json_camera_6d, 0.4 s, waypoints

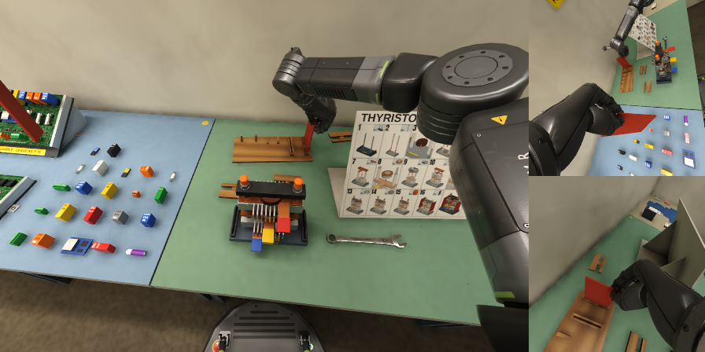R 158 -171 657, -4 34 94, 100 1 4, 0, tips 15 42 123, 20 54 125, 4 55 125, -12 49 122, -28 51 109. L -403 -173 269, 0 62 79, -87 39 -30, 0, tips 15 -39 124, 21 -52 126, 4 -51 124, -13 -48 122, -27 -49 109. Base. Head 0 48. Camera 562, 0 -62 -79
{"right": {"position": [0.158, -0.171, 0.657], "rotation": [-0.006, -0.941, 0.339, 0.999, 0.006, 0.035], "gripper": 0.000, "thumb": [0.015, 0.042, 0.123], "index": [0.020, 0.054, 0.125], "middle": [0.004, 0.055, 0.125], "ring": [-0.012, 0.049, 0.122], "little": [-0.028, 0.051, 0.109]}, "left": {"position": [-0.403, -0.173, 0.269], "rotation": [0.499, 0.682, -0.535, -0.867, 0.395, -0.305], "gripper": 0.000, "thumb": [0.015, -0.039, 0.124], "index": [0.021, -0.052, 0.126], "middle": [0.004, -0.051, 0.124], "ring": [-0.013, -0.048, 0.122], "little": [-0.027, -0.049, 0.109]}, "base": [0.000, 0.000, 0.000], "head": [0.000, 0.837]}

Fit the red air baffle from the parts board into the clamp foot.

{"right": {"position": [0.158, -0.187, 0.637], "rotation": [-0.006, -0.941, 0.339, 0.999, 0.006, 0.036], "gripper": 0.000, "thumb": [0.018, 0.066, 0.112], "index": [0.020, 0.039, 0.119], "middle": [0.005, 0.046, 0.121], "ring": [-0.012, 0.049, 0.122], "little": [-0.027, 0.051, 0.109]}, "left": {"position": [-0.403, -0.173, 0.268], "rotation": [0.499, 0.683, -0.534, -0.867, 0.394, -0.305], "gripper": 0.000, "thumb": [0.014, -0.060, 0.115], "index": [0.020, -0.036, 0.119], "middle": [0.004, -0.049, 0.123], "ring": [-0.012, -0.043, 0.120], "little": [-0.027, -0.050, 0.109]}, "base": [0.000, 0.000, 0.000], "head": [0.002, 0.837]}
